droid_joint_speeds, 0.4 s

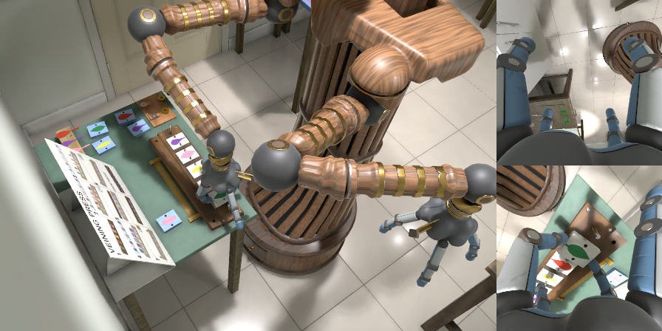R joints 8 98 -110 113 90 -69 104, 478 119 67, -1 0 -100, 100 -1 -1, 65, tips 0 -43 179, 137 0 165, 0 42 179, -137 0 165. L joints 14 107 71 132 -115 -92 -17, 148 627 345, 0 0 -100, 68 -74 0, 195, tips 0 110 179, 110 0 179, 0 -110 179, -110 0 179. Torso joints 277. Camera 831 803 1383, -31 -47 -83, -88 48 6

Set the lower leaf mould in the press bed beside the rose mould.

[0.00, -0.02, -0.02, 0.01, -0.05, 0.02, 0.04, 0.74, 0.000, 0.000, 0.000, 0.000, 0.000, 0.000, 0.000, 0.000, 0.000, 0.000, 0.000, 0.000, 0.00, 0.00, 0.00, 0.00, 0.00, 0.00, 0.00, 0.00, 0.000, 0.000, 0.000, 0.000, 0.000, 0.000, 0.000, 0.000, 0.000, 0.000, 0.000, 0.000, 0.000]
